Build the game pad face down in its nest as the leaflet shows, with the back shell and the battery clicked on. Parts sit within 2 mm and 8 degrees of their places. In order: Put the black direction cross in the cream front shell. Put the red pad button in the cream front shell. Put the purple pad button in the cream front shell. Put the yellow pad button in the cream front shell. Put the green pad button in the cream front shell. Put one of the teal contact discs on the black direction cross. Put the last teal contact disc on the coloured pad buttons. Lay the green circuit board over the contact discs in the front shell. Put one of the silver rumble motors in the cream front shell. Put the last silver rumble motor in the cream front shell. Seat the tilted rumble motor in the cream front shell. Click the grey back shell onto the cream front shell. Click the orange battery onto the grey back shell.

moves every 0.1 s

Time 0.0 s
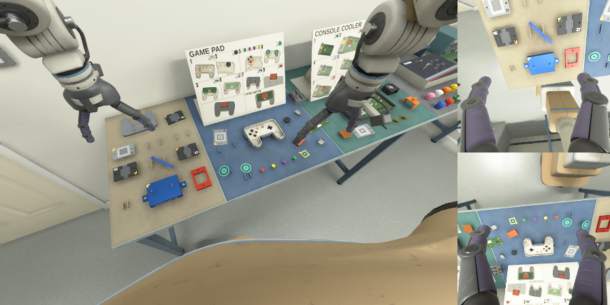C557 R559587325500600500403500475126t500426646i500574647e602492300 L429587326500600500597500525126t500575646i500426647e407497277

R499498498 L499499498
B500496505
B499487517
B499476533
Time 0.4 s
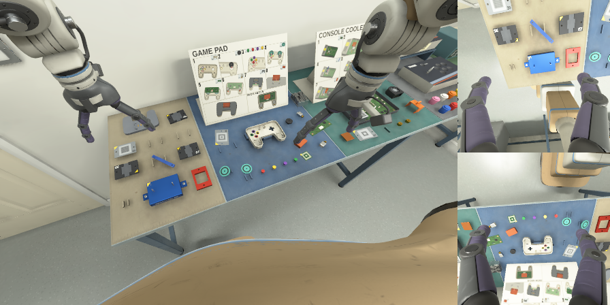C557 R559586324500600500403500475126t500426646i500574647e603492299 L430587326500600500597500525126t500575646i500426647e408497278

B499465548
R504500500 B500456559
B500451566
B500450567
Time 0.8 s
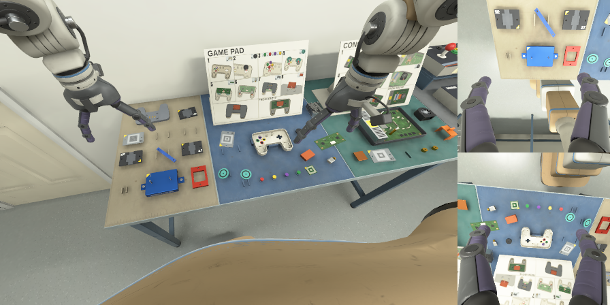C557 R559587325500600500403500475126t500426646i500574647e601492298 L429587326500600500597500525126t500575646i500426647e406497279

B499452565
B499458558
B499467546
B500478530
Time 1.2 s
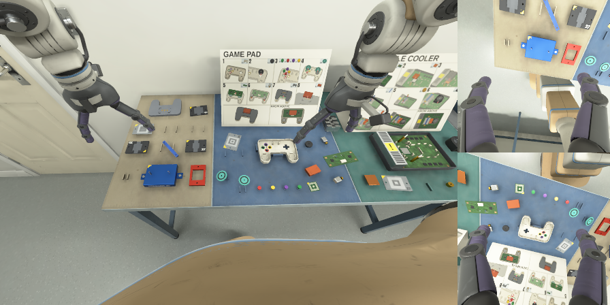C557 R558587325500600500403500475126t500426646i500574647e600492299 L429587326500600500597500525126t500575646i500426647e405497278

B500490513
hold
hold
hold
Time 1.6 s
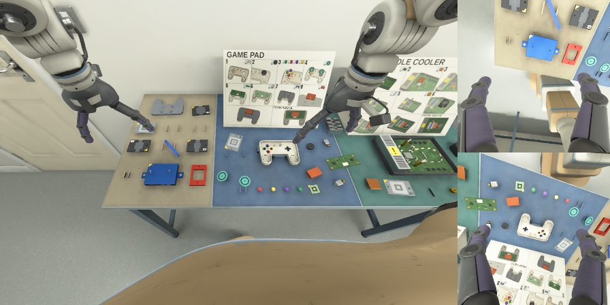C557 R558587324500600500403500475126t500426646i500574647e602491301 L429587325500600500597500525126t500575646i500426647e407497277

hold
hold
hold
hold
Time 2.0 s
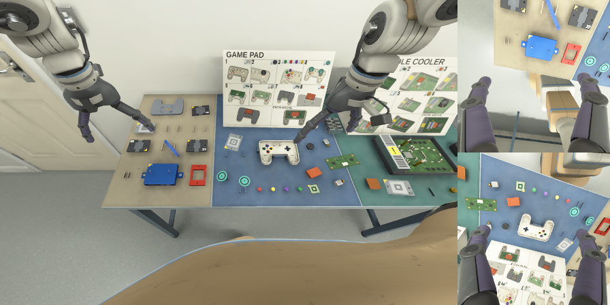C557 R559587325500600500403500475126t500426646i500574647e602492300 L429587326500600500597500525126t500575646i500426647e407497277

hold
B500499500
B500494498
B500486496
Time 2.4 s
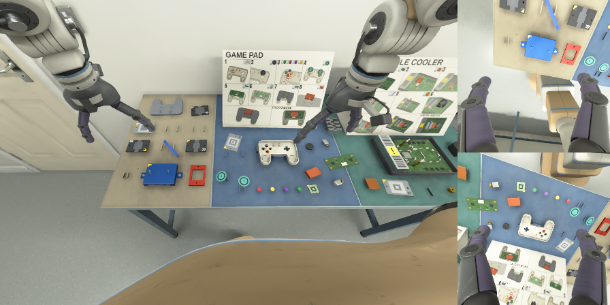C557 R559587325500600500403500475126t500426646i500574647e602492301 L430587326500600500597500525126t500575646i500426647e408497277

B501478494
B501471492
B500464490
B500458488
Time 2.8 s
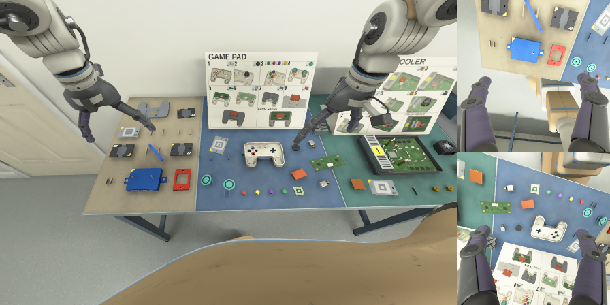C557 R559587325500600500403500475126t500426646i500574647e600492300 L430587326500600500597500525126t500575646i500426647e406497276

B501451487
B501446485
B501441483
B500438483
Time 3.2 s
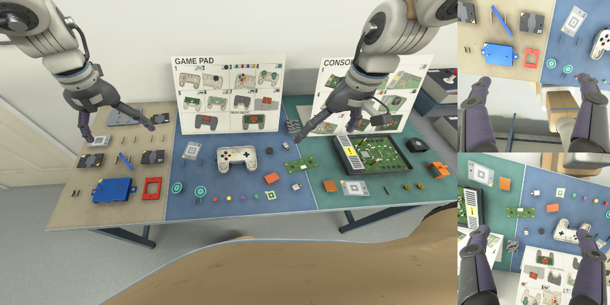C557 R559587325500600500403500475126t500426646i500574647e598492300 L430587326500600500597500525126t500575646i500426647e404497275

B500433482
B501433481
B501431480
B500432481
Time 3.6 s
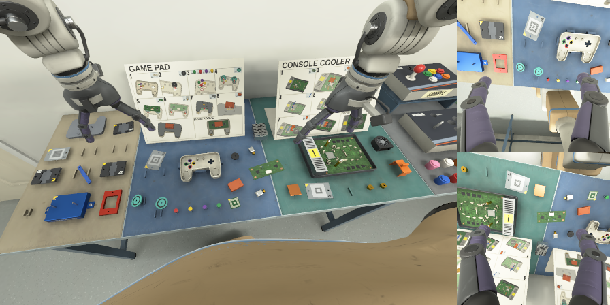C557 R559587324500600500403500475126t500426646i500574647e597492300 L429587326500600500597500525126t500575646i500426647e403497275

B500431481
B501434482
B501435482
B500440483
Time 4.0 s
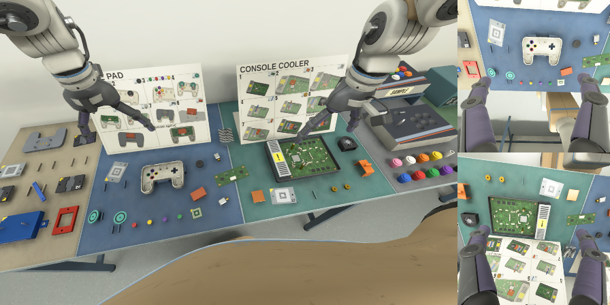C557 R558587324500600500403500475126t500426646i500574647e598492300 L429587325500600500597500525126t500575646i500426647e403497275

B500444484
B501448486
B501453487
B500459489
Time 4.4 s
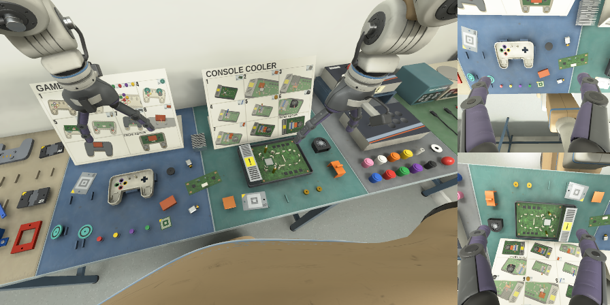C557 R558587324500600500403500475126t500426646i500574647e599491300 L429587325500600500597500525126t500575646i500426647e404497276

B500467491
B500473492
B501481494
B501489497
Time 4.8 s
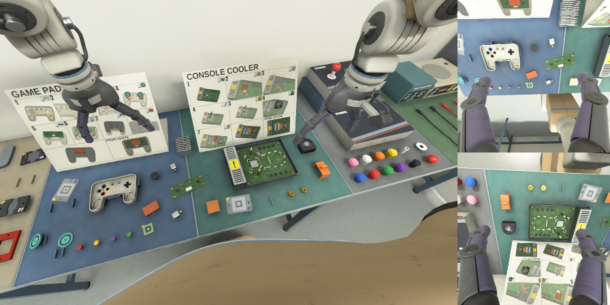C557 R558587324500600500403500475126t500426646i500574647e600491300 L429587325500600500597500525126t500575646i500426647e405497276

hold
hold
hold
hold
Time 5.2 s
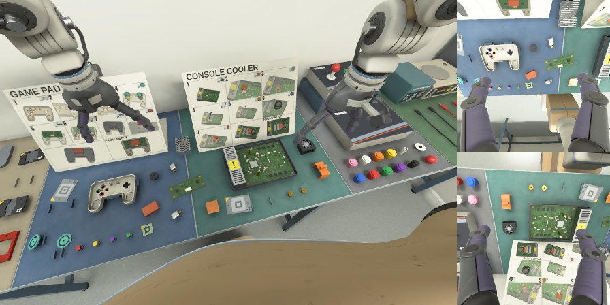C557 R558587324500600500403500475126t500426646i500574647e602492301 L429587326500600500597500525126t500575646i500426647e407497277

hold
hold
hold
hold
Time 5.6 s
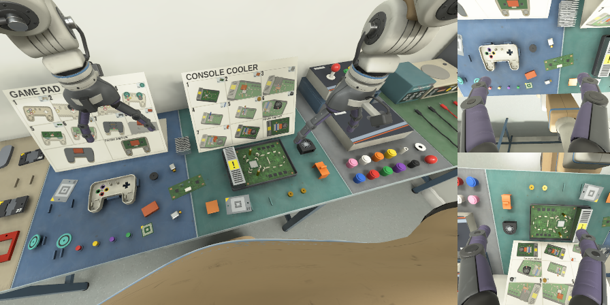C557 R559587325500600500403500475126t500426646i500574647e602492300 L429587326500600500597500525126t500575646i500426647e407497277

L490516495500493500500t500498500i500503500
L482533492500484500500t500488500i500512500
L478542491500471500500t500488500i500512500
L477543491501460500500t500490500i500511500
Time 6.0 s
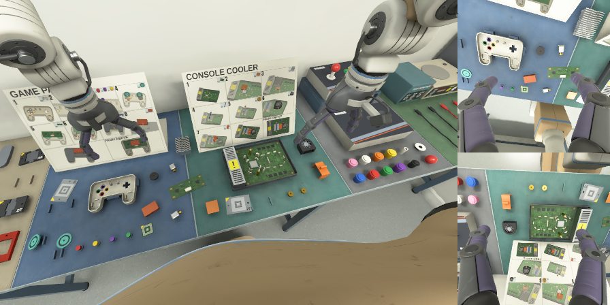C557 R559587325500600500403500475126t500426646i500574647e602492300 L422602323500600499584500554109t500563646i500438647e401505279

L478541491501456500500t500493500i500511500
L479538491500455500500t500494500i500511500
L480537491500454500500t500495500i500511500
L481537492501454500500t500494500i500511500
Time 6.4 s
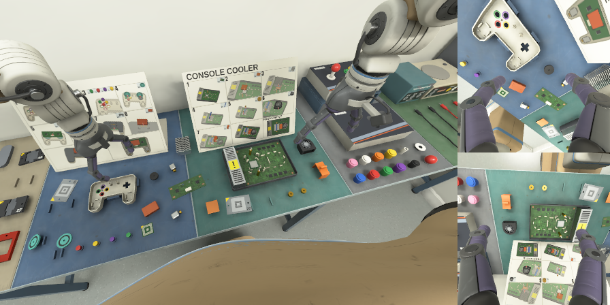C557 R559587325500600500403500475126t500426646i500574647e602492300 L413619320500600499530500595089t500556646i500450647e392519279

L480539492501455500500t500493500i500511500
L479541491500456500500t500492500i500511500
L482541492500463500500t500492500i500512500
L485538493501472501500t500492500i500512500
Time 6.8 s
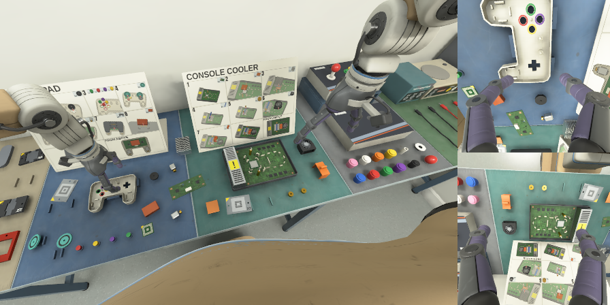C557 R559587325500600500403500475126t500426646i500574647e602492300 L405637317501600499472501596066t500546646i500463647e387534277

L492522496501485501500t500492500i500512500
L498507498t500492500i500505500
Lt500489500i500505500
L501498498500500500500t500488500
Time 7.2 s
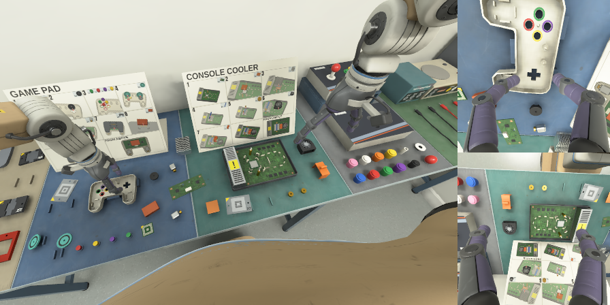C557 R559587325500600500403500475126t500426646i500574647e602492300 L404641317500600500464500593046t500535647i500472647e386539276

Lt500496499i500508498
Lt500486496i500523492
Lt500497500i500499500
hold
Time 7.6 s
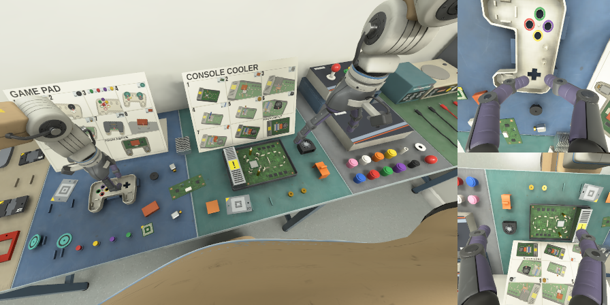C557 R559587325500600500403500475126t500426646i500574647e602492300 L404641317500600500463500593026t500525645i500482644e386539276

L500498498e503496502
L500497498e503496503
hold
hold
hold
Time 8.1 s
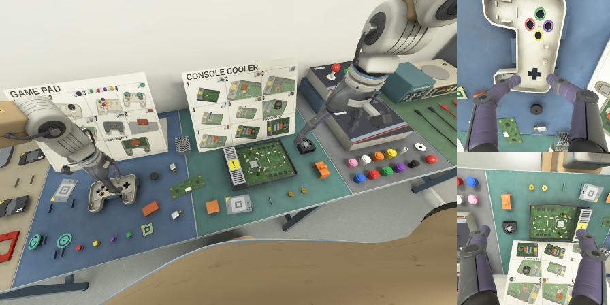C557 R559587325500600500403500475126t500426646i500574647e602492300 L404641316500600500464500593037t500527646i500474647e387538276

L515499505500489500500
L531500511500477500500
L539500514500468500500
L541500515501462500500
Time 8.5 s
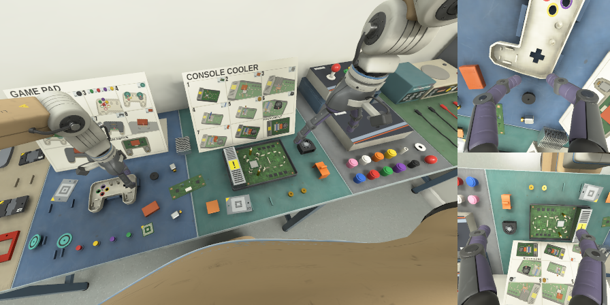C557 R559587325500600500403500475126t500426646i500574647e602492300 L415641321500600500438500578037t500527646i500473647e394541281

L539500514501467500500
L534500512500476500500
L520499507500487500500
L507499501
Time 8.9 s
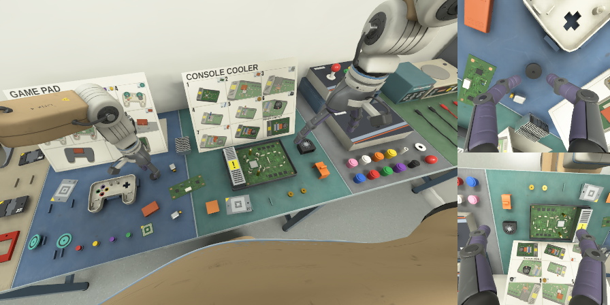C557 R559587324500600500403500475126t500426646i500574647e602492300 L428642326500600500414500550037t500527646i500473647e405545285

hold
hold
hold
hold
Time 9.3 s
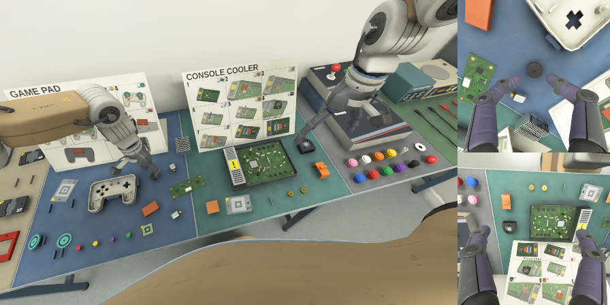C557 R559587324500600500403500475126t500426646i500574647e602492300 L429642326500600500413500550037t500527646i500473647e406545285

L498498498
hold
hold
L499499499
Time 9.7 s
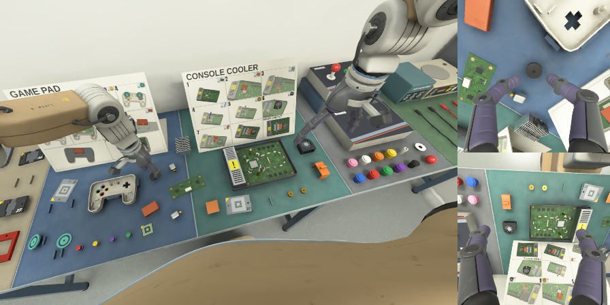C557 R559587324500600500403500475126t500426646i500574647e602492300 L428642326500600500414500550037t500527646i500473647e405545285

hold
hold
L499507498
L499515498
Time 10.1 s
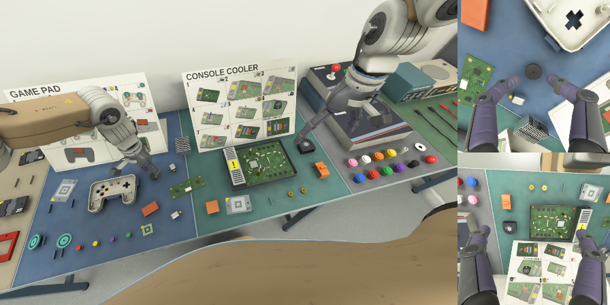C557 R559587325500600500403500475126t500426646i500574647e602492300 L428644326500600500414500550037t500527646i500473647e406546285

L499514498
L500510499
L500504499
hold
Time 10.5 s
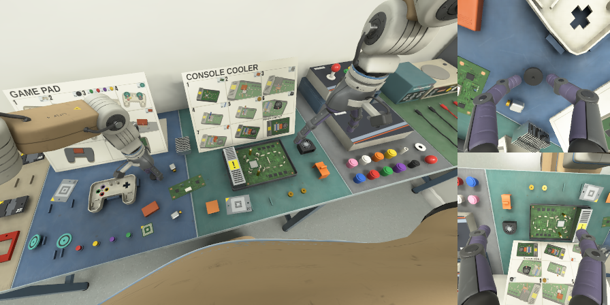C557 R559587324500600500403500475126t500426646i500574647e602492300 L428648327500600500414500550037t500527646i500473647e408549285

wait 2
Lt500494500i500505500
hold
Lt500494500i500505500
Lt500494500i500505500
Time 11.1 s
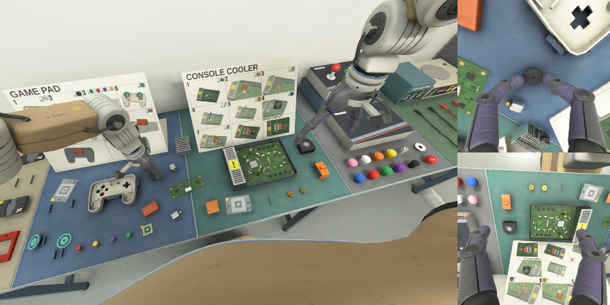C557 R559587324500600500403500475126t500426646i500574647e602492300 L428648327500600500414500550027t500521646i500478647e408549285

Lt500494500i500505500
Lt500499500i500505500
Lt500496498i500506498
Lt500494497i500509496
Li500508497
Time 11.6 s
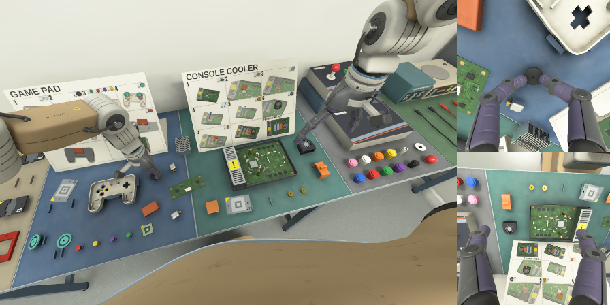C557 R559587325500600500403500475126t500426646i500574647e602492300 L428648327500600500414500550016t500515645i500483645e407549285

L499499498t500494499i500508498
L499498498t500496499i500507498
Lt500495498i500509497
L499494498t500494498i500510497
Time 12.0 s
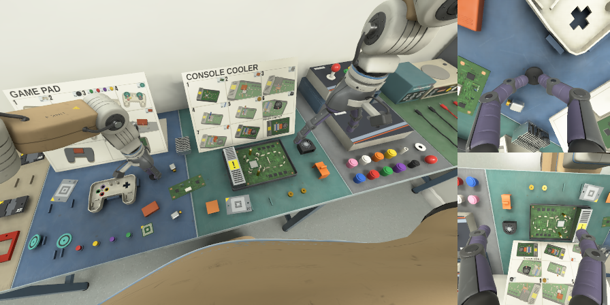C557 R559587325500600500403500475126t500426646i500574647e602492300 L428647326500600500414500550014t500515645i500484646e407549285

L499486498500501500500t500493497i500511496
L492479495500510500500t500492497i500512495
L479475490500525500500t500491497i500513495
L468480486500536500500
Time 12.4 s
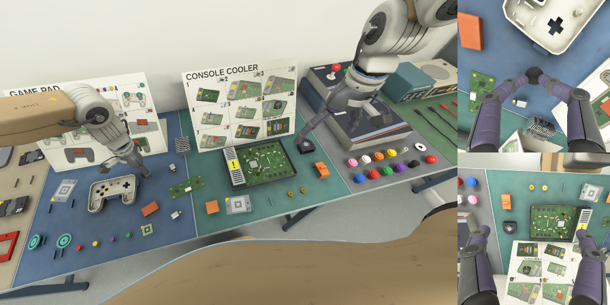C557 R559587324500600500403500475126t500426646i500574647e602492300 L422639324500600501429499570014t500515645i500484646e401543284

L463489483500541500500
L463498483500538500500e476486488
L465505484499531500500
L475506488499519500500
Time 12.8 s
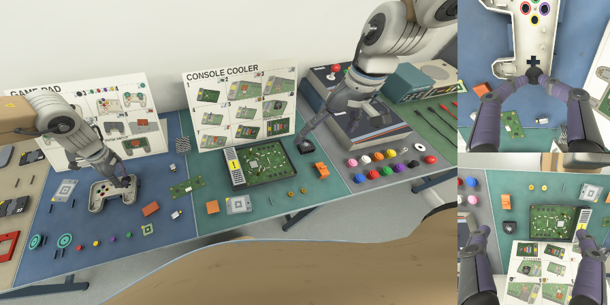C557 R559587325500600500403500475126t500426646i500574647e602492301 L408640318500600500471500596014t500515646i500484646e390537279

L488503494500509500500
hold
hold
hold
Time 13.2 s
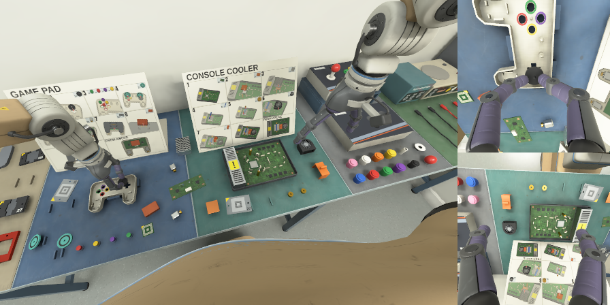C557 R559587325500600500403500475126t500426646i500574647e602492301 L406640317500600500475500597014t500515646i500484646e388537277

hold
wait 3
L501506498
L501512498
L501512498
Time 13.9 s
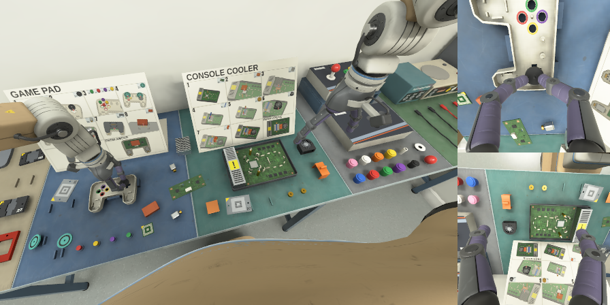C557 R559587325500600500403500475126t500426646i500574647e602492301 L406643317500600500475500597014t500515646i500484646e389539278

L500509498
L500505499
L500504499
hold
